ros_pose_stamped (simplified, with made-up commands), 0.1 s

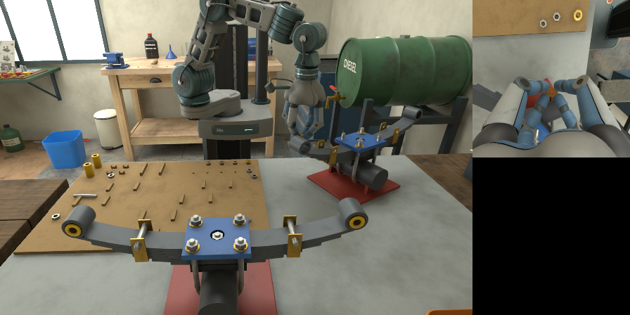R 431 234 151, 0 0 -100, -67 74 0, 19, tips 0 -18 158, 20 0 157, 0 20 158, -18 0 157. Base. Camera 1216 36 487, -89 1 -46, 2 100 -2
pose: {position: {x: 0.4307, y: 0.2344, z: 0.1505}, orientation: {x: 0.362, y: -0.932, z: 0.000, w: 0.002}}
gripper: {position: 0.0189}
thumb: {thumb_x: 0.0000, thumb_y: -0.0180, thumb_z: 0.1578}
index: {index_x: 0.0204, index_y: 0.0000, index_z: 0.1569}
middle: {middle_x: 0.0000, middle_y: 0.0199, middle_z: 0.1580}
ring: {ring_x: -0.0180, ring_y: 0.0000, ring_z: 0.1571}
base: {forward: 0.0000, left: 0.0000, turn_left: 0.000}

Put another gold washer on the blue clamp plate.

pose: {position: {x: 0.4489, y: 0.2827, z: 0.1713}, orientation: {x: 0.362, y: -0.932, z: -0.001, w: 0.000}}
gripper: {position: 0.0040}
thumb: {thumb_x: 0.0000, thumb_y: -0.0134, thumb_z: 0.1558}
index: {index_x: 0.0166, index_y: 0.0000, index_z: 0.1552}
middle: {middle_x: 0.0000, middle_y: 0.0133, middle_z: 0.1553}
ring: {ring_x: -0.0148, ring_y: 0.0000, ring_z: 0.1559}
